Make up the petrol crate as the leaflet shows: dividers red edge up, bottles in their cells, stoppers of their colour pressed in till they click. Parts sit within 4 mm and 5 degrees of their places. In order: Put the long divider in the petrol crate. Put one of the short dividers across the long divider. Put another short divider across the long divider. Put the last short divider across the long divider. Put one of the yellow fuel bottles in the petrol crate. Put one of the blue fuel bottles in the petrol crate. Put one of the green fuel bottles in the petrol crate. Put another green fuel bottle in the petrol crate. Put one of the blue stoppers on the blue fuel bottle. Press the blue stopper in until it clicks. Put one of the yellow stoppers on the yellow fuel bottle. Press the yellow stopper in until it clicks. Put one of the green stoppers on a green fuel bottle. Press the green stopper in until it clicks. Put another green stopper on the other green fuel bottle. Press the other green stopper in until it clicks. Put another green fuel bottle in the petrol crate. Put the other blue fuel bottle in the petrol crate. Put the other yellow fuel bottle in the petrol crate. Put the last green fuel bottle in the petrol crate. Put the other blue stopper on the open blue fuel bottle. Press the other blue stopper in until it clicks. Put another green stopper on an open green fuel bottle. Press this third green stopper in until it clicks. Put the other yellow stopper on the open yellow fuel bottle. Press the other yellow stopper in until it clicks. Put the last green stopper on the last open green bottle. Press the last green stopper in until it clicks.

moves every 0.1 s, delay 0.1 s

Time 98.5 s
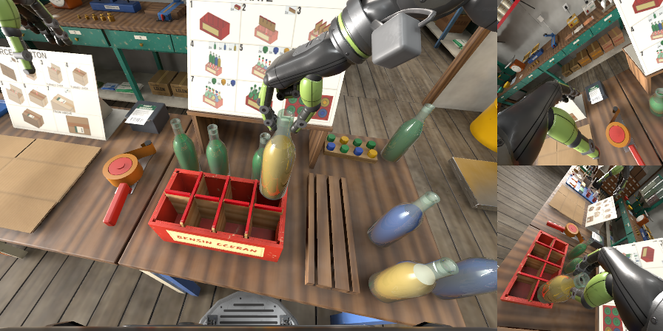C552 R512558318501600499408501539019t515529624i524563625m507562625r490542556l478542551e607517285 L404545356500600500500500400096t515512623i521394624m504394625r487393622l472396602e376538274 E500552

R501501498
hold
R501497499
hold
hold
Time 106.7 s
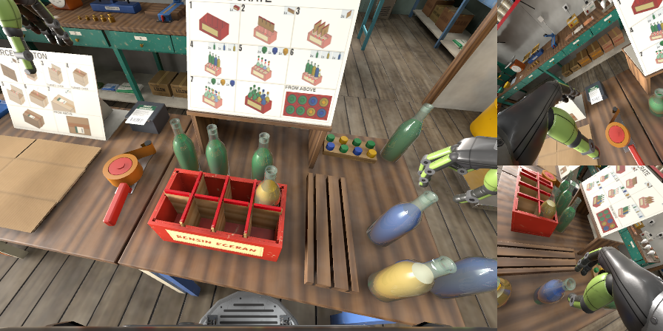C552 R592585305499600501430499571042t515518624i524575626m507576625r490540566l478539560e631561221 L404545357500600500500500400096t515512623i521394624m504394625r487393622l472396602e376538275 E500552

hold
hold
R499499499
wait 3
R499508499499500500500
R500517499t500505500i500496500m500495500
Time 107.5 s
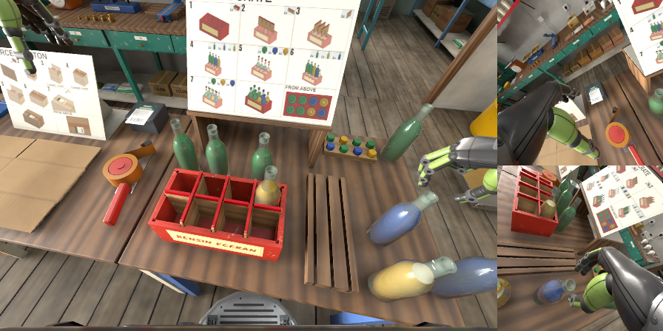C552 R591585305500600501430499571042t515518624i524575626m507576625r490540566l478539560e631561221 L404545357500600500500500400096t515512623i521394624m504394625r487393622l472396602e376538275 E500552

R500521499t500507499i499496499m499496499l501500499e498506496
R500522499t500504500i500495500m500495500l501500500
R500519499t500503500i500495500m500495500
R500515498t500502500
R500508498t500503500i500494500m500495500
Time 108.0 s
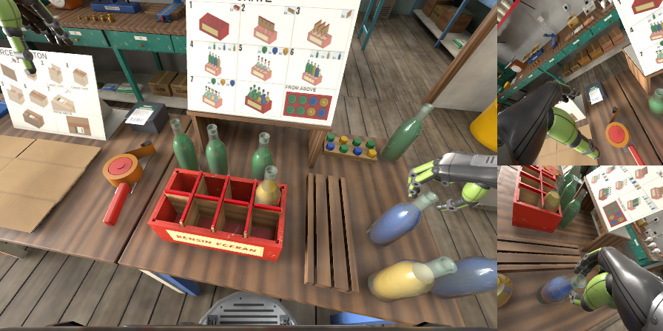C552 R591597305500600499430500571030t515524624i524568626m507569625r490540566l479539559e630563218 L404545357500600500500500400096t515512623i521394624m504394625r487393622l472396602e376538275 E500552

Rt500503500i500494500m500495500
Rt500503501i500494500m500495500
R500499499t500503501i499500500m500495500
Rt500504499i499497499m500498499
Rt501513496i499492497m499494497r500500498l500500498
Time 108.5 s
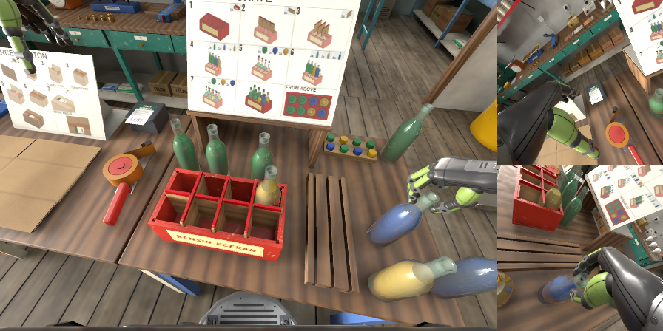C552 R591598305500600500430500571022t515527625i524564626m507564626r490540566l479539559e630563218 L404545357500600500500500400096t515512623i521394624m504394625r487393622l472396602e376538275 E500552

Rt501517494i499489497m499492496r500500497
Rl500500497
Rt502517495i498489497m500491497r500500497
Rr500500497l501500498
R500498499r500500497l501501498
R500494499r500500497l501501498
R499489499l500500498
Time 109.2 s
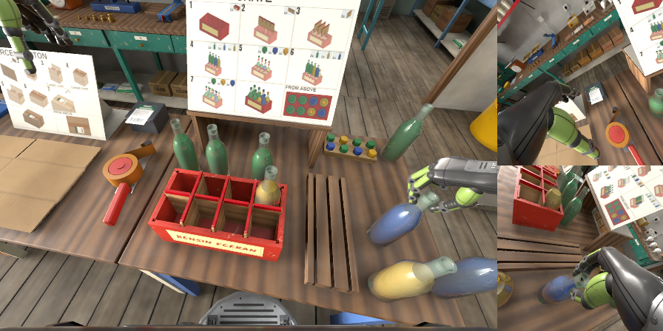C552 R591598304499600500430500571019t515528624i524562626m506563625r490540560l479540555e630563218 L404545357500600500500500400096t515512623i521394624m504394625r487393622l472396602e376538275 E500552

R495481500t502520494i498489497m500491496r500501497l500500498
R490473501t502522493i498488496m499489495l500500498
R483462502500501499500t502525491i497486495m499488494
R477457503r499501499l500501499
R470456505500501500500
